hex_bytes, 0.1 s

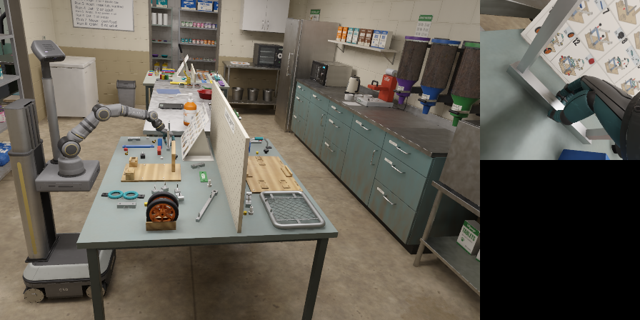R -412 817 2158, 0 100 0, 99 0 16, 15, tips 13 25 104, 18 53 105, 3 53 106. Base. Camera 831, 3 38 92, 100 -8 0

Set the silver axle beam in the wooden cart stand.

801804769800800800FEA800800800800800800800800800800800800
